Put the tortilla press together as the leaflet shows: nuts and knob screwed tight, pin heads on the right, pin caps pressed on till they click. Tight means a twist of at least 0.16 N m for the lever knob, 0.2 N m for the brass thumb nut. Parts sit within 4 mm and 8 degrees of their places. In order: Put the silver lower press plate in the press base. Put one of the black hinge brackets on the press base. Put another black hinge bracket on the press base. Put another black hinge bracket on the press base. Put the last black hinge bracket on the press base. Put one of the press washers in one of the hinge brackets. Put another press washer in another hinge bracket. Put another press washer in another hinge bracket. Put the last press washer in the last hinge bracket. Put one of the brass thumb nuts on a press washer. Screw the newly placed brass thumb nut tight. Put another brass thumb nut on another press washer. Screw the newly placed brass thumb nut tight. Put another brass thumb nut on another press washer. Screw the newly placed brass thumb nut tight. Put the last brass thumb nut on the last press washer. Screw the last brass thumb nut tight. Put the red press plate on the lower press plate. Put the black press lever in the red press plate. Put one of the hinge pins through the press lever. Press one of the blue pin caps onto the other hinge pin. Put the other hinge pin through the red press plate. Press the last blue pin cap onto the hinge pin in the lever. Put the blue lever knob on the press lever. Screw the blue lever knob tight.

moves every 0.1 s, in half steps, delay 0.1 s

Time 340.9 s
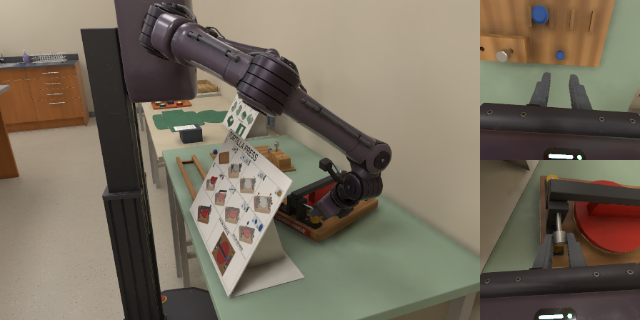C521 R547618468469568566575474561019e508521411 L531604633500600500473500596028e461512642

R491498507
R491498509
R491498509
R491498507e506496503
R489498507
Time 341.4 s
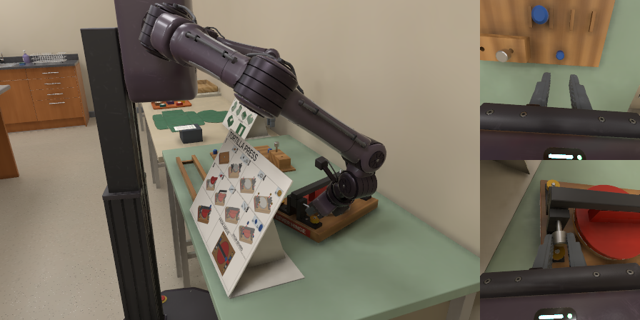C521 R546618470469568566575474561019e508521410 L531604633500600500473500596028e461512642

R491498509
R491498507
R491498507
R491498509
R491498509
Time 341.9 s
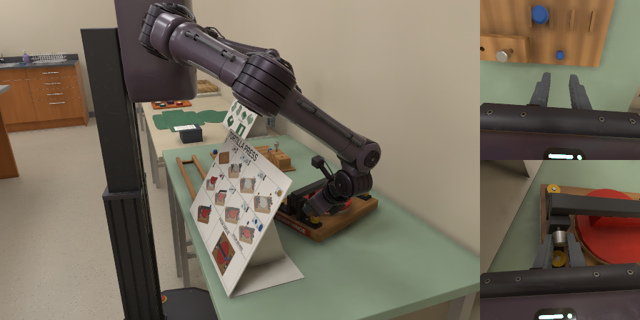C521 R544618472469568566575474561019e507521409 L531604633500600500473500596028e461512642

R491498507
hold
R494500501
hold
hold
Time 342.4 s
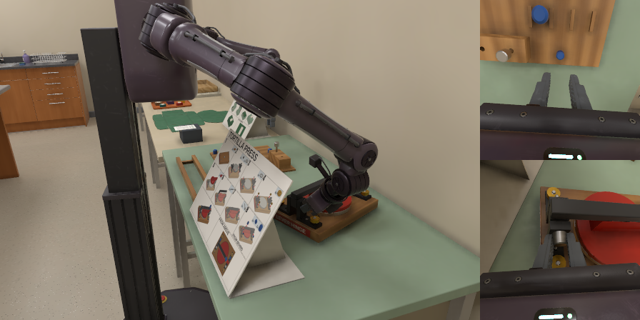C521 R543618473469568566575474561019e506521408 L531604633500600500473500596028e461512642

R494498503500500502511
hold
hold
hold
hold
R496500502
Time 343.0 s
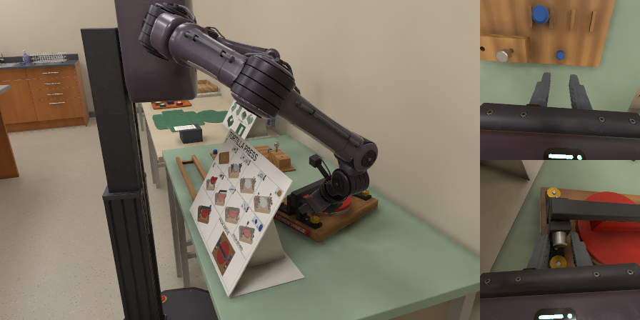C521 R543618473469568566575475561030e506521409 L531604633500600500473500596028e461512642

hold
hold
R501486490 L494506495502510498503
R506474477 L491514493504522496500
R511470469498498496500 L489516493511540493500
R511472469495494491500 L489516493515556489500
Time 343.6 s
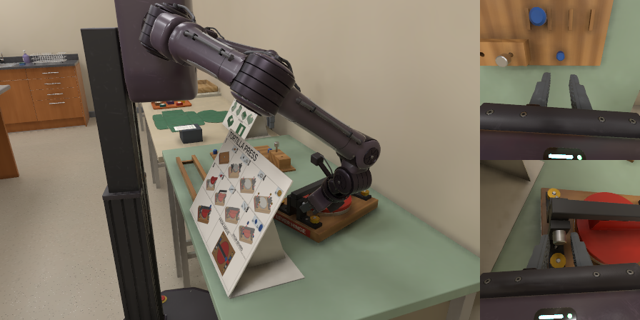C521 R544615470469568566575475561030e506519407 L530606632502600502484498599031e459512643

R506474477490486481500 L491516491519566490500
R506478484483478470500 L493516493521570492500
R508480483477470466500 L493516493523570494500e492494503
R512482477474466463500 L492516495527570495500
R517486472471464465500 L494514495528570497500
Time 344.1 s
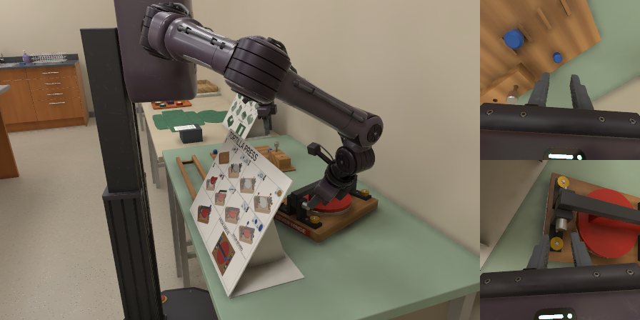C521 R547609464476583550554469578030e503511403 L528611630515597517545478586031e454511644

R519490470469462467500 L491514493530568501500
R519490468467460469500e513474507 L491514493534568503500
R519490468467458473500e517476512 L493514493536568504500
R519488470468458477500e522482516 L493514493536566506500
R517488472470462481500e521486516 L492514495537564508500
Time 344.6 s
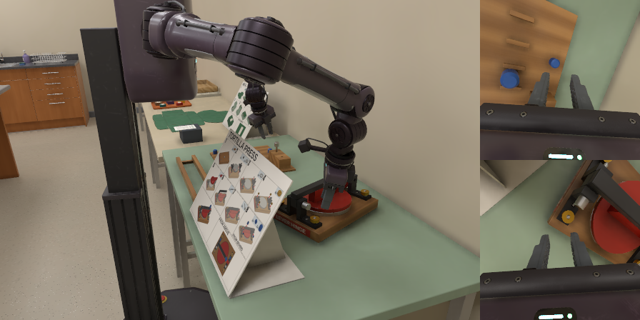C521 R553606456491598517512484598030e506504404 L527615629529590532587461531031e452512644

R517490474475472485500e515486514 L493514493539564510500
R512490477485484492500 L493516493541562512500
R505494486492492497500 L495516493545560514500
L494516495545558514500
L496514498545554514500
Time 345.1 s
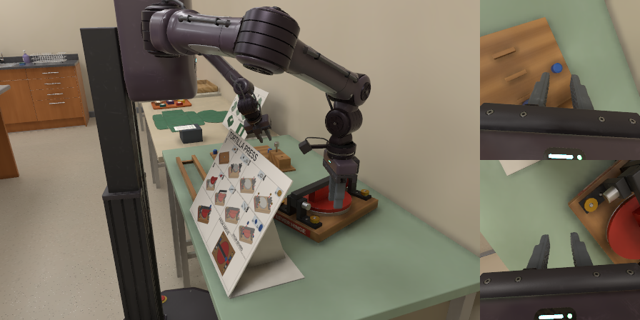C521 R557604451499600500492500600030e508502406 L525620628539581544591472470031e454513644

L496516498541548516500
L496518498531534513500e541506488
L498518500520520506500
L500510500510510503500
hold
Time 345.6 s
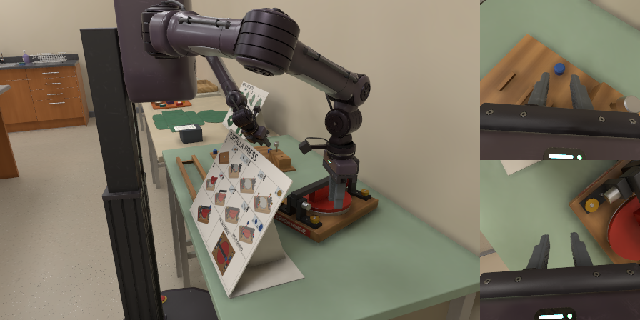C521 R557604451499600500492500600030e508503406 L525625627548571552575499433031e462515641

hold
L496498500
hold
hold
R500500498
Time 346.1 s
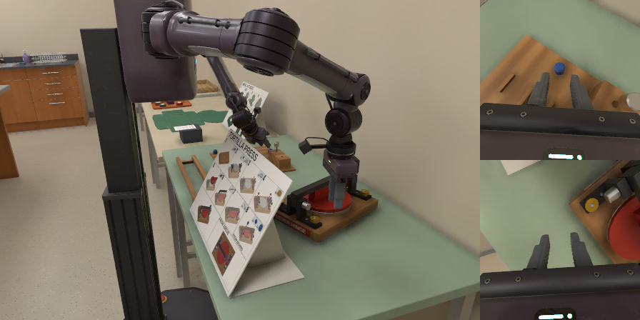C521 R557604451499600500492500600030e508503406 L525625627548571552574500432031e462515641

L498500502
R498500498
hold
hold
hold
L505510507
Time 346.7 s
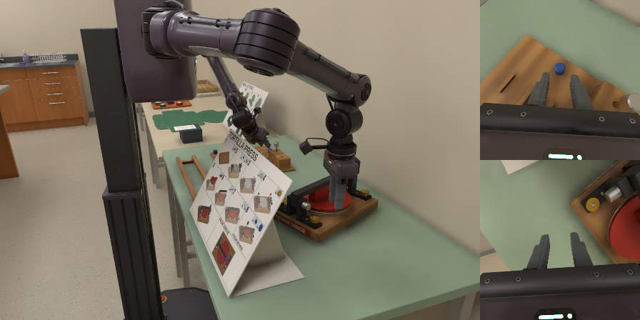C521 R557604450499600500492500600030e508503406 L525625627548571552574500432031e462515641

L513520513
L518528520
L520532522
L516528520
L513518513
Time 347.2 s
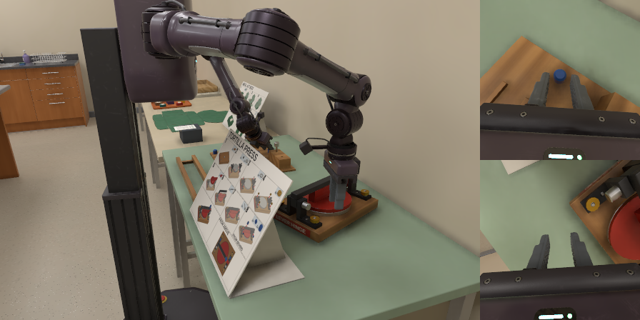C521 R557604450499600500492500600030e508503406 L530633632548571552574500432031e467519639

L505508509
hold
hold
L496498500500500498469
hold
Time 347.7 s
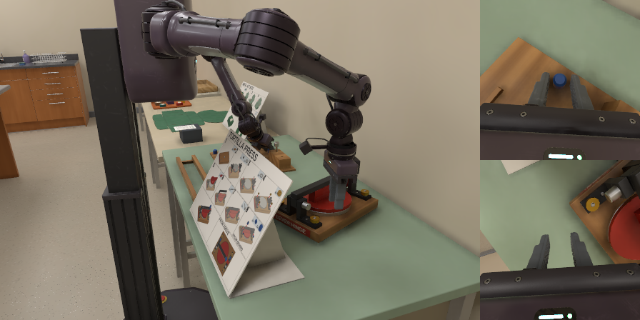C521 R557604450499600500492500600030e508503406 L530634633548571552574500432031e467519638

L498498500500500500500
hold
hold
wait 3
R498484500 L498484500
R498470500 L498466500
